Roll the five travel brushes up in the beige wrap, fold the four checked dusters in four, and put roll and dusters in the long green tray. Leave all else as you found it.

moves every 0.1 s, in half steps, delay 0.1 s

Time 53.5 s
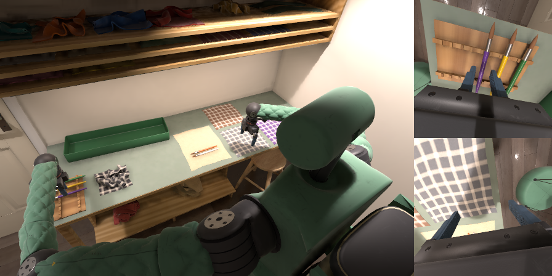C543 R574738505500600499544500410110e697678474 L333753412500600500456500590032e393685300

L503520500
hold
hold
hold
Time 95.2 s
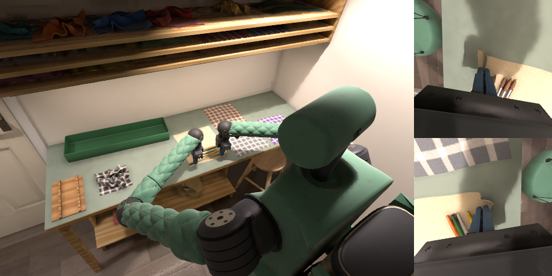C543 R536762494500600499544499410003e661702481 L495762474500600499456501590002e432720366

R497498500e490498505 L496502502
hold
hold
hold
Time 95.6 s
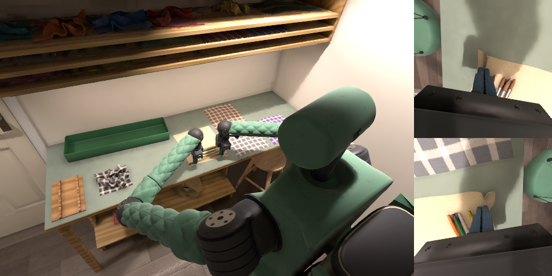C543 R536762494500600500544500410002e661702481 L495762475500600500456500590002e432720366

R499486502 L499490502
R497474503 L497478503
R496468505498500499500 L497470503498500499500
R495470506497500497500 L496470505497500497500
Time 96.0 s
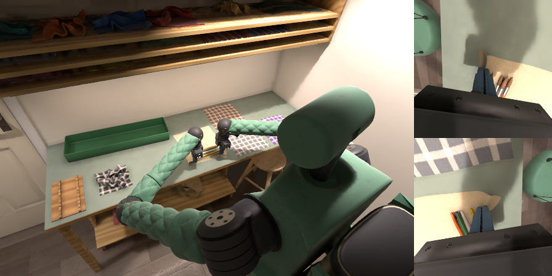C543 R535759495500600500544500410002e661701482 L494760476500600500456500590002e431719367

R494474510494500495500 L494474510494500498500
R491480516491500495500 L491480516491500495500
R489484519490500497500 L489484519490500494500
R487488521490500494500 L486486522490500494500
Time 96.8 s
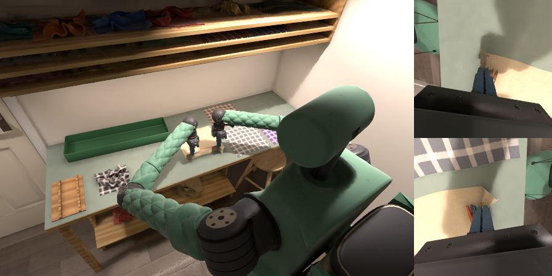C543 R531753504507599485544484411002e652698486 L490754484507599485457516589002e432710377

R495494509 Le507484522
R497494500498500499500 L497494500498500499500
L500496497
R500496497
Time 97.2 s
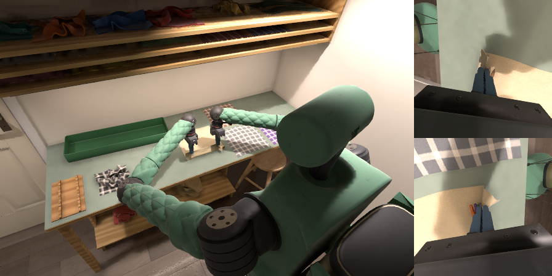C543 R530753506509598482543479412002e648698486 L489753486509598481457521588002e432705381

hold
hold
hold
L500498497
L500498497
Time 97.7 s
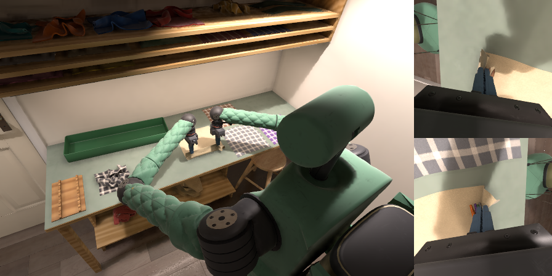C543 R530753506509598482543479412002e648698486 L489753486509598481457521588002e432705381

hold
hold
R495498506493500496500 L496498505494500498500e513492522
R491498513487500494500 L492500512487500494500e515478534
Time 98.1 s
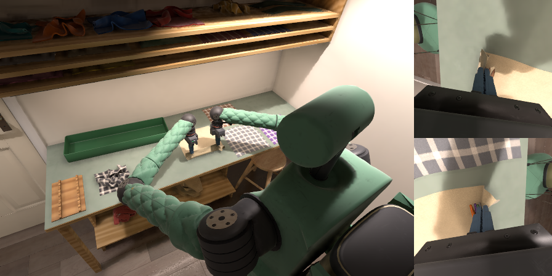C543 R530753506509598482543479412002e648698486 L489753486509598481457521588002e432705381

R490500518485500493500 L490500518485500493500e516468543
R492500519485500493500 L489498519485500493500e520472541
R490500518485500493500 L489496519487500491500e522470542
R490500518487500491500e448486511 L490500518485500493500e522466545
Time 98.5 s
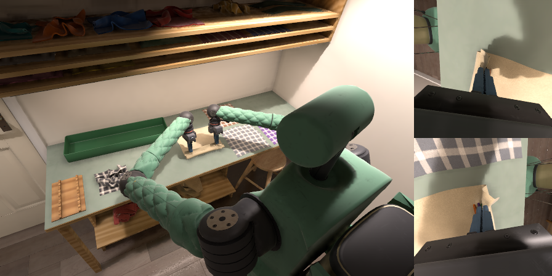C543 R528753510514595471542467415002e641698488 L487754491514595471458532585002e434700388

R489500516485500493500e445472518 L487500518485500493500e531474547
R489502519484500491500e443470517 L489502516484500491500e538476548
R491504516482500490500e440472515 L493504515482500490500e539470552
R492502512484500491500e441474513 L492504512484500491500e541470551
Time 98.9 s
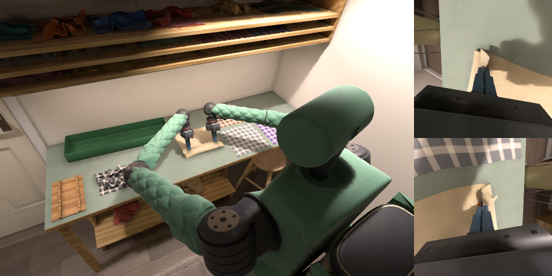C543 R526755515520589459539455420002e633693491 L485755495520589459461545580002e438693396

R496498507491500495500e458486506 L495498506491500495500e533482536
Re473498501
R500496494
hold
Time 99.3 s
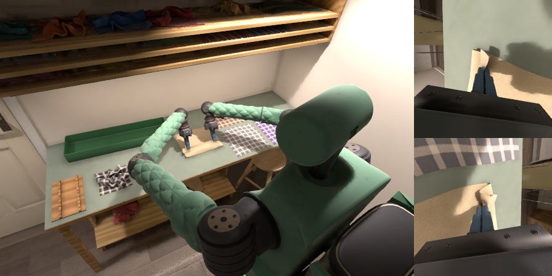C543 R525755517523585452537447424002e627688493 L484756497524585452463553576002e441689401

hold
hold
R497502503491500495500e459494502 L499504502491500498500
R496506505484500491500e441484505 L496506505482500493500e555492547
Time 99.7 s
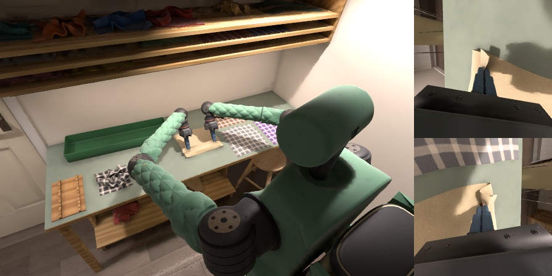C543 R525755517523585452538447424002e627688493 L484756497524585453463553576002e441689401

R495508506482500490500e434484504 L495508506482500490500e558484552
R495510506482500490500e433486501 L495508506482500490500e566490552
R497510503484500491500e433494498 L496512502484500491500
R499508502485500493500e437500494 L499510502487500494500
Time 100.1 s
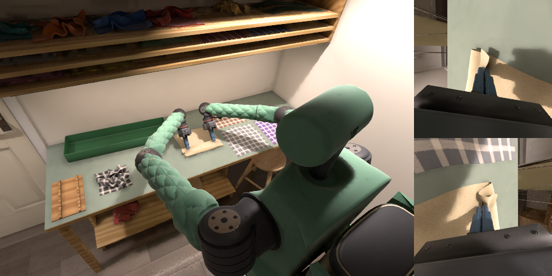C543 R523758518529576442534435432002e618684494 L483758499529576441467565568002e449687408

R498504499 L500502497493500496500
R501498498498500499500
L500498494
hold
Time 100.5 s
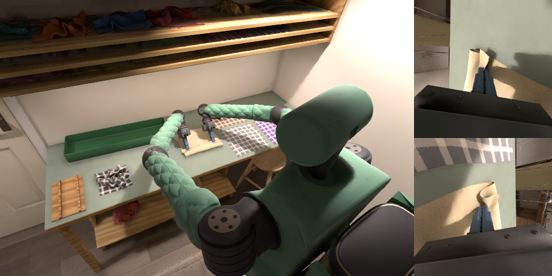C543 R523760519531571436531429437002e613683494 L482760500531571437469571564002e454687411

R500498497
R500498497500500500514 L501496496500500500515
R501494496500500500506e472498499 L502494494500500500506
R501492493e475490502 L501494493500500500510e528494519
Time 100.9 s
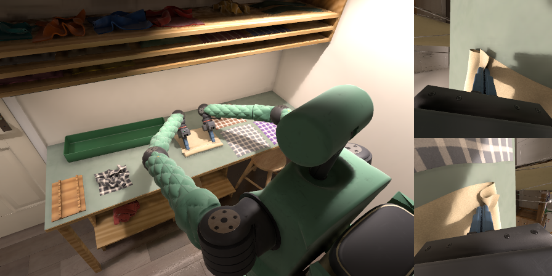C543 R523760519531571436531429437010e613683494 L482760500531571437469570564002e454687411

R500496494500500500496e475490502 L500496494e527494521
R496492505504500501500e473492501 L496494502503500503500
R491488516510500503510e474492499 L490488515509500505503
R488484524516500509512e480490502 L487484521516500509507
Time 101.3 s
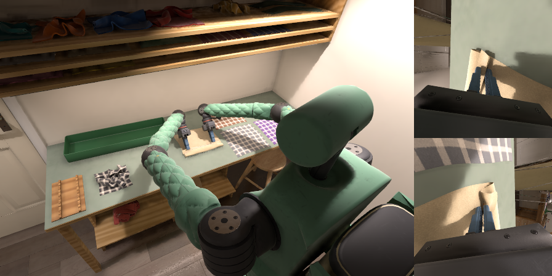C543 R523759519531571437531429437005e613679495 L483760499531571437469570564012e453686411

R487482521521500513500e492486503 L489482522522500511500
R491478516525500514503 L489480516526500512503
R493474515528500513500 L491476513528500513500
R493480508522500511500 L495482506522500511500
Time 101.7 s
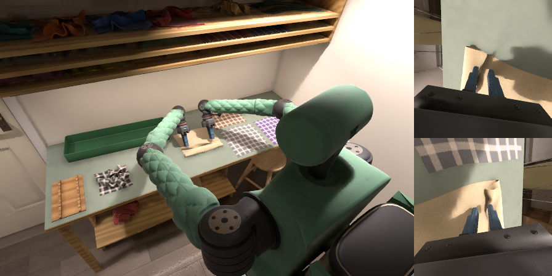C543 R521756524525582449537443426022e617674497 L480756505525582449464557574022e448681409

R496490502 L499490502
R498498499503500503500
hold
hold
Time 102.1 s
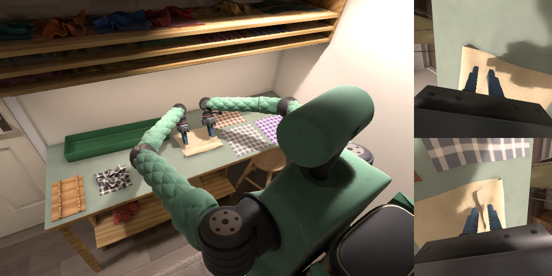C543 R520754526520588457539453421022e621672498 L479754506520588457461547579022e443679407

hold
L501494496
R501494496 L502494494
R501494496 L500494494
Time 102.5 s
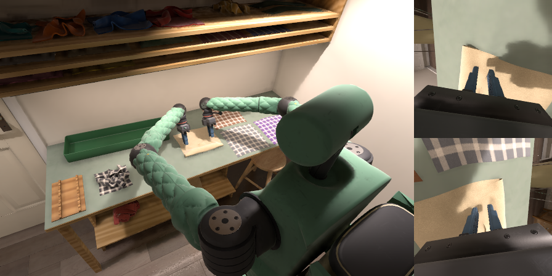C543 R520754526520588457539453421022e622672498 L479754506521588457461547579022e443679407

hold
R500496497501500498500 L500496497
hold
R500496494502500501518 L504496495503500500517
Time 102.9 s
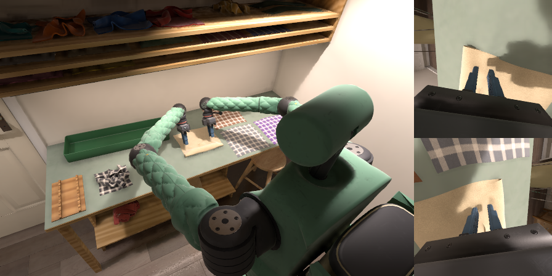C543 R520753525521588458539453421022e622672498 L479754506521588457461547579022e443679406

R502494483510500506500 L513494488513500506500
R502490467522500511535 L525490480524500512535
R501488456528500513500 L533486473528500513500
R503488453530500515516 L540486471530500515514e468496473
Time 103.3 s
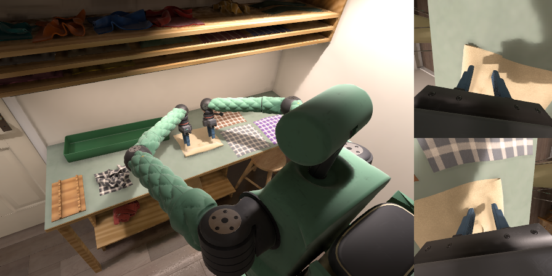C543 R520753522517592465541462417049e628670498 L482753504516593466459538583052e437679402

R504496456530502515500e537494500 L538496474530500515500e476496479
R504504459530502515507 L538506477528500513507
R502510467528500513500 L530512484526500512500
R501516474525500514500 L522516487526500512500
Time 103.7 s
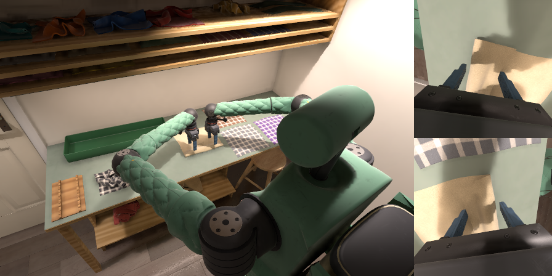C543 R521752513506599488543486411072e639668498 L491752499506599487456514589073e428677395

R499518486516500509500 L511516493518500507500
R501518493 L504518495
R500520497502500501500 L500522497502500501500
R500522497502500501500 L500522497502500501500
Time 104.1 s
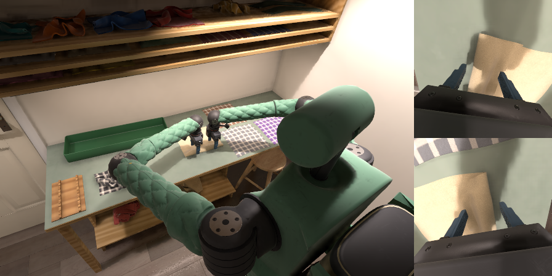C543 R521757509500600501544501410072e643670497 L494757497500600501456499590073e426679392

R500518497 L501518496503500500500
R500512497502500501500 L500512497503500500500
R500506497 L500506497
R501500498
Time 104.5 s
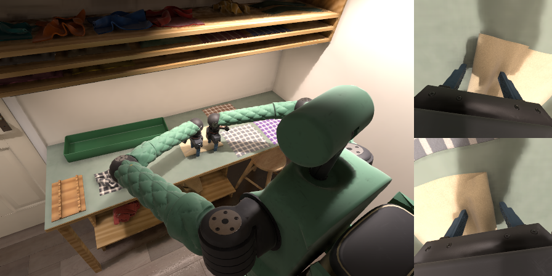C543 R521761509499600501544502410072e643672497 L494762497499600502456498590073e427681391

hold
L498496499
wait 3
R498498499 L500498500
hold
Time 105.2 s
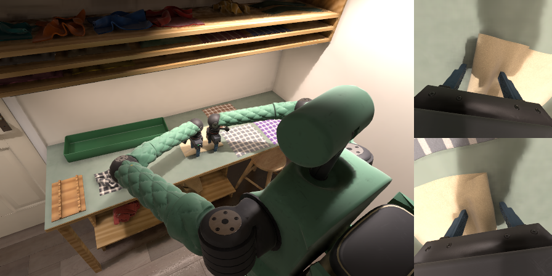C543 R521762510499600502544502410072e644672496 L494762497499600502456498590073e427682391

hold
R500496497
hold
R500496497501500498497 L500496497500500500497
hold
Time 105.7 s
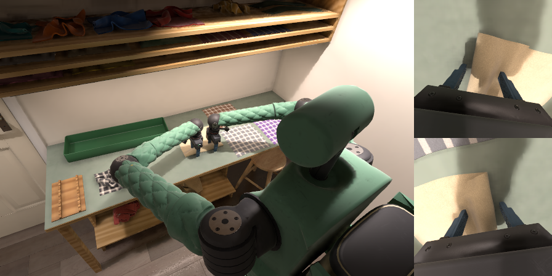C543 R521762510499600502544502410072e643672496 L494762498499600502456498590073e427682391

hold
R500496497500500500497 L498496499500500500497
hold
R500496497500500500497 L500496497500500500497
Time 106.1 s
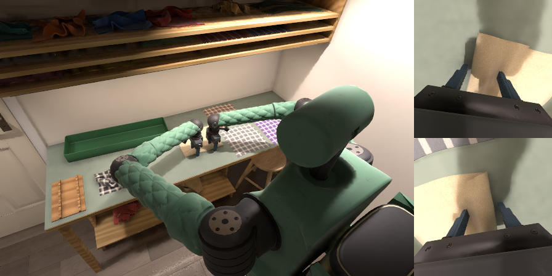C543 R521762510499600502544502410066e643672496 L494762498499600502456498590067e427682392

hold
R498496499500500500497 L500496497500500500497
hold
R500496497500500500497 L500498497500500500497
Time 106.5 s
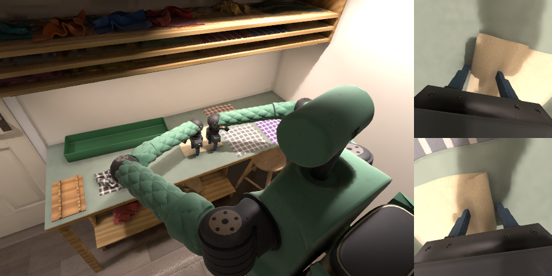C543 R521762510499600502544502410060e643672496 L494762498499600502456498590061e427682392

hold
R500496497500500500497 L500496497500500500497
hold
R500498497500500500497 L500496497500500500497
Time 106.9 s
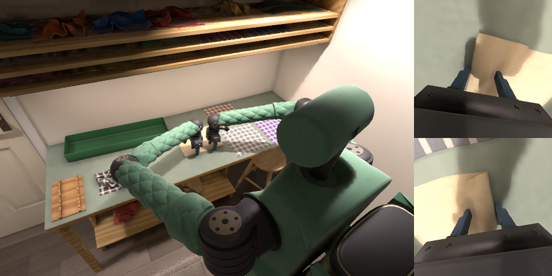C543 R521762510499600502544502410054e643672496 L494762497499600502456498590055e427682392

hold
R500496497500500500497 L500498497500500500497
hold
R500498497500500500497 L500496497500500500497
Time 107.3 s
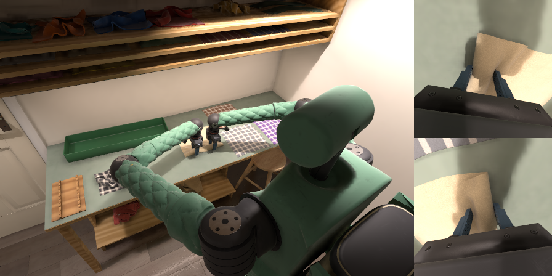C543 R521762510499600501544502410048e643672496 L494762497499600501456498590049e427682392

hold
R500496497500500500497 L500496497500500500497
hold
R501498498500500500497 L501498498501500498497
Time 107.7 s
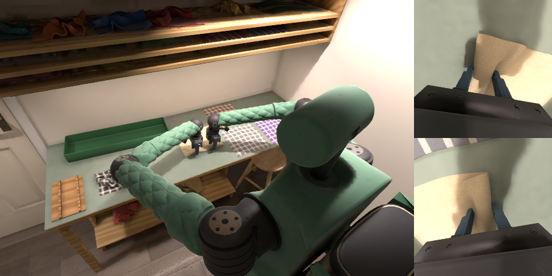C543 R521762510499600501544502410042e643672496 L494762497499600501456499590043e427682392

hold
R500496497501500498497 L500496497500500500497
Re485498503
R498498499500500500497 L498498499500500500497
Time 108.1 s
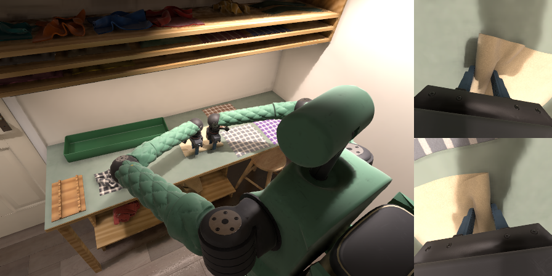C543 R521762510499600501544502410037e643672496 L494762497499600501456499590037e427682392

hold
R500496497500500500497 L500496497500500500497
hold
R500498497500500500497 L500498497502500501497
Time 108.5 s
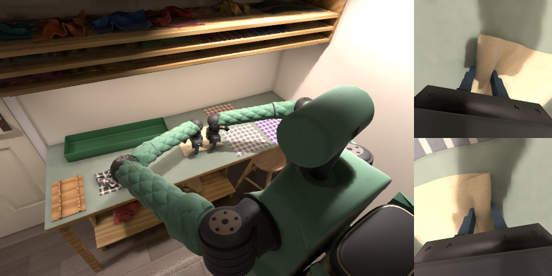C543 R521762510499600501544502410034e643671497 L494762497500600501456499590034e427682392

hold
hold
hold
hold
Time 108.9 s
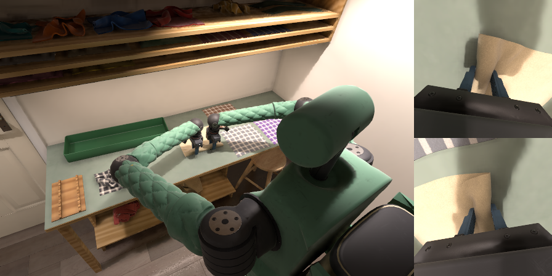C543 R521762510499600501544502410034e643671497 L494762497499600502456498590034e427682392

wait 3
R500494497488500492500 L500494497487500494500e518500518
R500492497476500488500 L500492497476500488500
R498490499472500487500 L498490499473498485500
R498490499470500485500 L498490499470498485500
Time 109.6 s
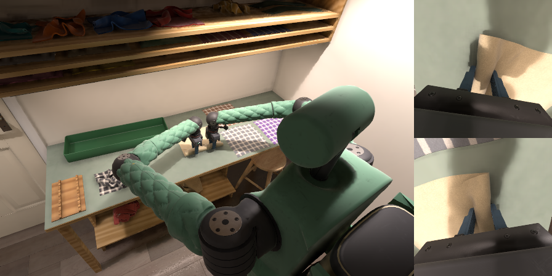C543 R521761510504600493543492410034e640671497 L494761497503600493457508590034e429681394

R498486499470500485500 L498486499470500485500
R498486499470500485500 L498484499472500487500
R498486499472500487500 L500486500472498487500
R498486499472500487500 L500488500472498487500
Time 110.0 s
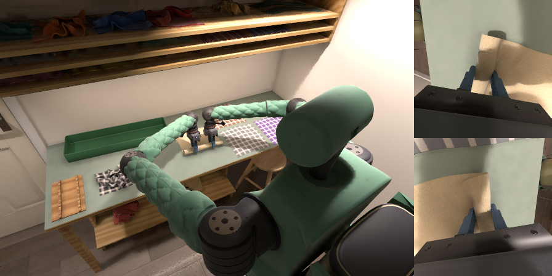C543 R521759510514594471541467415034e632673497 L494759498514595471459532585034e435683399

R497488500472498487500e440512496 L500488500473500485500
R497488500470500485500 L498488499472500484500
R497486500472500484500 L500488500470500485500
R497488500473500485500 L500488500472500487500e572504548
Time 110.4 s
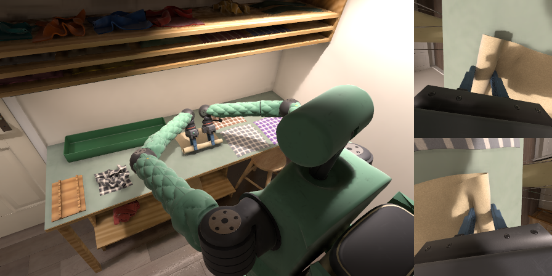C543 R521757511524584451537445425034e623675497 L493757498524584451464555575034e444684405

R497488500472500487500 L500488500472500487500e576494552
R498488499474500488500e431512491 L500488497475500486500e576490549
R500492497485500493500e447502494 L500490497485500493500
L500492497
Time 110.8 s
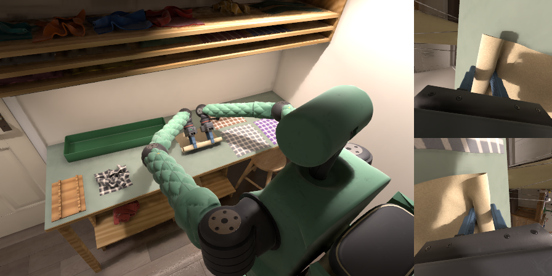C543 R520755512532568434530427439034e613677496 L493756499532568434470573562034e455683413

R500496494500500500500 L501496496500500500497
hold
hold
hold
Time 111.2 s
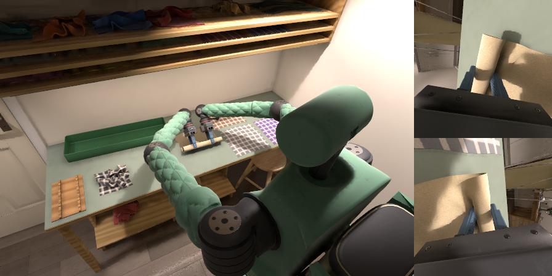C543 R520755511532567433530426440034e612676496 L493755499532567433471574560034e456683414

hold
L501496496
hold
hold
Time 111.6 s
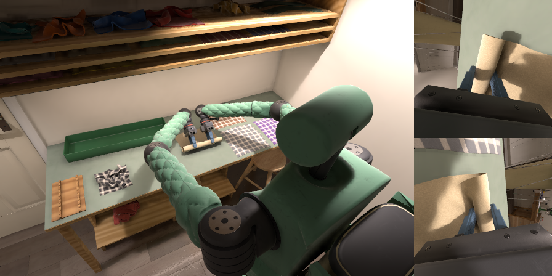C543 R520755511533567433530426440034e612676496 L493755499532567433471574560034e456683414

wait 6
R501494496500500500515
hold
R500494494502500501518
R500496497512500505500
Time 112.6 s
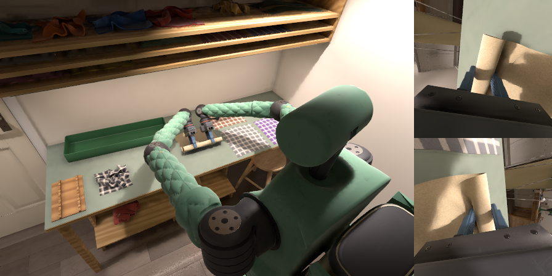C543 R520755511533567433530426440046e612676496 L493755499532567433471574560034e456683414

R500496500522500511500 L498496496500500500497
R499496502528500513500
R499498502528500513500 L501494496
R497500503530500515500 L500494497
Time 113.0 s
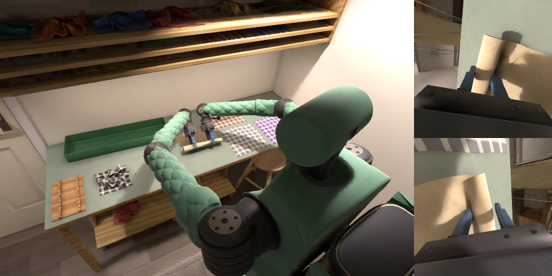C543 R520755511528577443534437431052e618674497 L493755499532567433471574560033e456683414

R496500502530500515503e521488503 L500494497
R497498503530500515500
R497498503530500515500
R499500502530500515500
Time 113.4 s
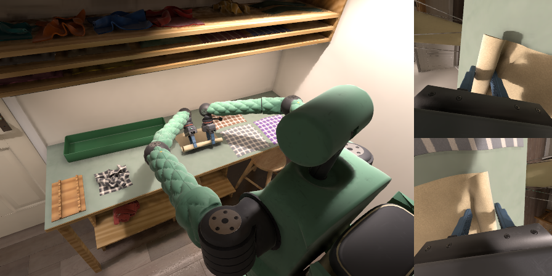C543 R520755513519591462540458419055e627669499 L493755499532567433471574560033e456683414

R498498499530500515500
R498498499530500515500e521494500
R497498500530500515500
R499498502530500515500
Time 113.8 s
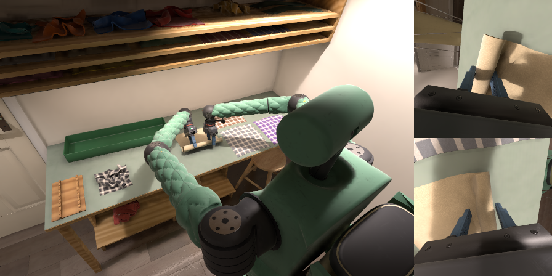C543 R519756513508598484544482412055e635667499 L493755499532567433471574560033e456683414

R499496502528500516500
R499496502528500516500
R498496499530500515500
R498496499530500515500e513504498
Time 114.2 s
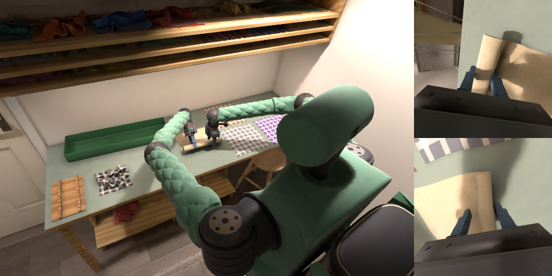C543 R519756514497600506544507411055e642666498 L493755499532567433471574560033e456683414

R497498500530500515500
R497496500530500515500
R499496502530500515500
R499498502530500515500
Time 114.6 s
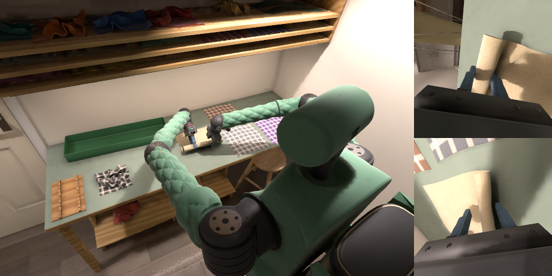C543 R519756515486595528542532415055e647666497 L493755499532567433471574560033e456683414

R497498500528500513500e504518495
R497496500530500515500
R497494500530500515500
R499496502530500515500
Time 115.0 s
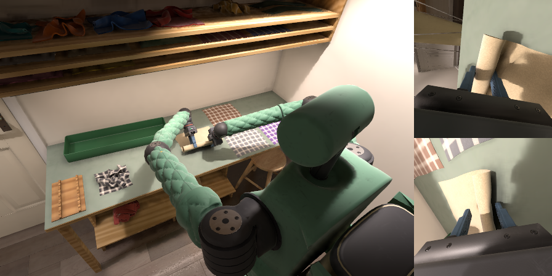C543 R518756516476584548537554424055e651669496 L493755499532567433471574560033e456683414

R499494502528500513500
R498496499519500508500
hold
hold
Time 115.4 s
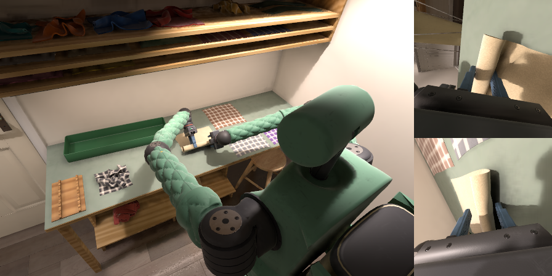C543 R518755516469571563531570436055e653674494 L493755499532567433471574560033e456683414

R500496497
R500496497500500500497
hold
R500498497500500500497
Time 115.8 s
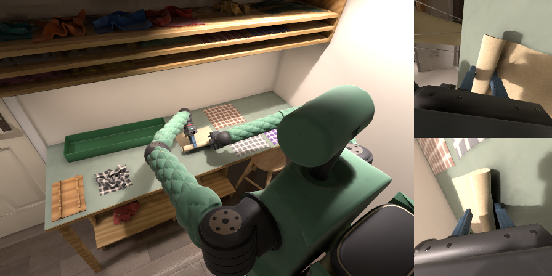C543 R518755516469571563531571437052e653674494 L493755499532567433471574560033e456683414

Re489496504
R500496497500500500497
hold
R500496497500500500497
